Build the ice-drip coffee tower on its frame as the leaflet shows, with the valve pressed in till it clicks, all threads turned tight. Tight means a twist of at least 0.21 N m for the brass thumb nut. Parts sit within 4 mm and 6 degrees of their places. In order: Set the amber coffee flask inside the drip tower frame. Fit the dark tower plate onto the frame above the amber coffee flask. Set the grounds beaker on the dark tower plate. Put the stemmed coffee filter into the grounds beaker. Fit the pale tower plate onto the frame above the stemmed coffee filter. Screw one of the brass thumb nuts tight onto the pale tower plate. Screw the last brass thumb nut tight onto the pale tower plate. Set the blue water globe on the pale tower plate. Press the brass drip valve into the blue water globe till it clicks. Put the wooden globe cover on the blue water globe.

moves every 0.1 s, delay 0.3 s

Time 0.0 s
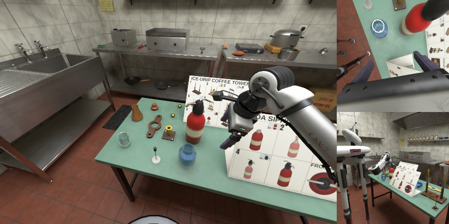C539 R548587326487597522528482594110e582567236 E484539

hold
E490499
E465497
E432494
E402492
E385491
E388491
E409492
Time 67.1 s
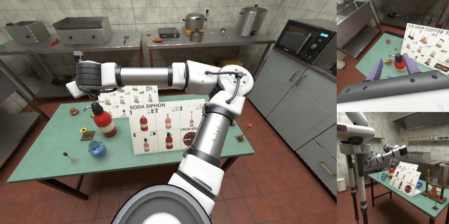C546 R410574353440558555568500574056e535547321 E493546

R454539463500487500500e457517515
R465554471500486500500e468530514
R479566481499487500500e482542513
R489573489499488500500e493550511
R496576495500489500500e501552508
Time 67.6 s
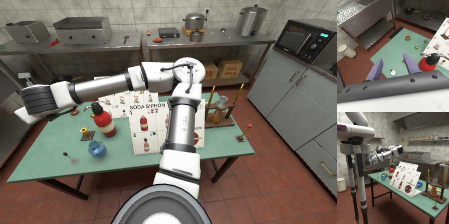C546 R381584329430558541551500586056e509548330 E493546

R500574497500490500500e503549504
R501564498500491500500
R501552498500493500500
R501536499500495500500e503523499
R501521499e500511499
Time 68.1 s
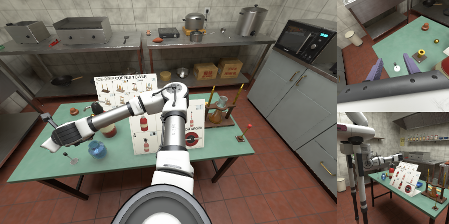C546 R374621323423558526532500595056e504572335 E493546

R500509500500499500500
hold
hold
hold
hold
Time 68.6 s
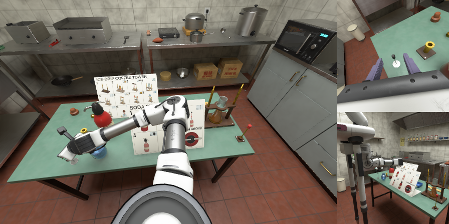C546 R374638323421558519524500597056e505584335 E493546

hold
R495510500
R489520501
R485527501500500499500
R483527502e482518499
R483523502e481516498
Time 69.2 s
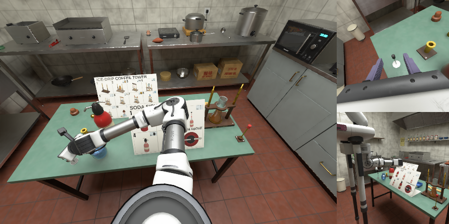C546 R373641323421558519524500597056e504585335 E493546

R485519503e484513498
R487513503
R489510502
R494505502
R498502500
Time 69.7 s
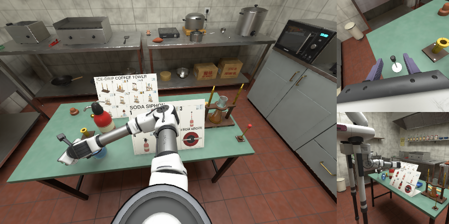C546 R364652324421559519524500597056e496594334 E493546

hold
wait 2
R500500500500499500460
R500500500500499500460
R500500500500500500460
hold
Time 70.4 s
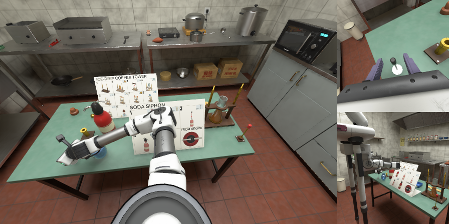C546 R362654325421559519524500597056e493596333 E493546

hold
R500500500500500500460
R500500500500500500469
hold
hold
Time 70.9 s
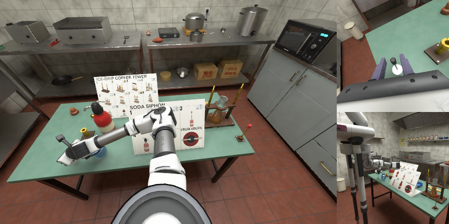C546 R362654325421559519523500597031e493596333 E493546

hold
R500498500
R501488501
R503476502500501500500
R513463505500504500500e514473505
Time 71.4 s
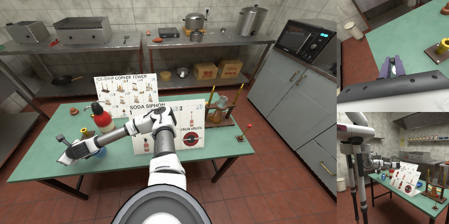C546 R362654325421559519523500597013e493596333 E493546

R524453508500507500500e522468504
R531447511500509500500e530464503
R533445512500510500500e530465500
R535445512500511500500e530462497
R535444513500511500500e530459494
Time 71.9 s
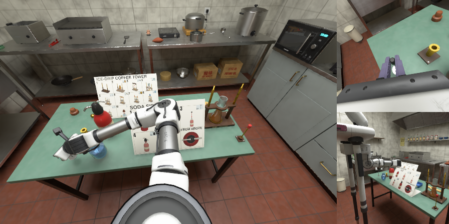C546 R368640327422558523529500596013e498586335 E493546

R535445512500510500500e530461491
R535445512500510500500e531461488
R535444513500510500500e531461485
R535444512500511500500e531462482
R535444513500511500500e530465480
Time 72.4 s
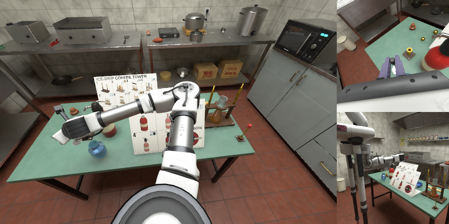C546 R386611332428558537546500589013e514566333 E493546

R536444512500510500500e530467477
R536444513500510500500e528477479
R536445513500511500500e524492485
R538447514499511500500e523494484
R541449515500511500500
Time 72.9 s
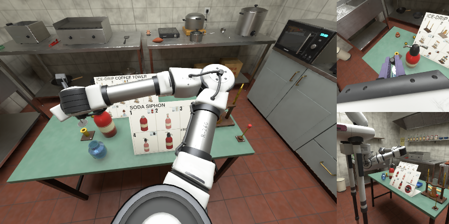C546 R405582338436558550561500579013e531547323 E493546

R547455515500511500500
R552462517500511500500
R558473519500511500500
R562482521500512500500
R564491520500512500500
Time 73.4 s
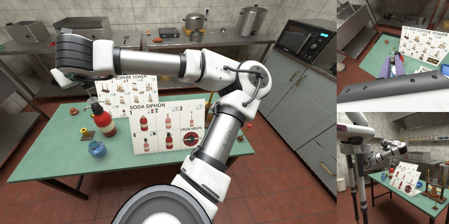C546 R426556345447559561575500566013e544541313 E493546

R565496520500511500500
R565498520500510500500
R566499520500510500500e530517465
R566500520500511500500e526513464
R565500519500511500500e522515468
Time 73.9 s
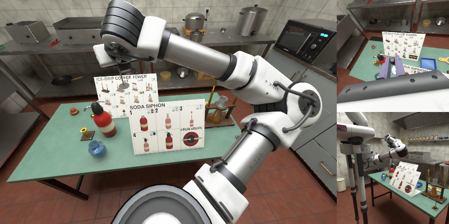C546 R458547354460559571587500549013e563547297 E493546

R565502519500511500500
R565505519500511500500
R565509519500511500500
R563513518500511499500
R561520518500511499500
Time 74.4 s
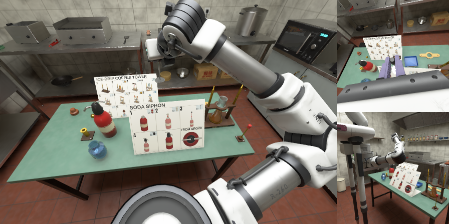C546 R492547364474559577595500532013e576556280 E493546

R559526517500511500500
R557532516500510500500
R556535515500510500500
R555537515500511500500
R553538514500511500500
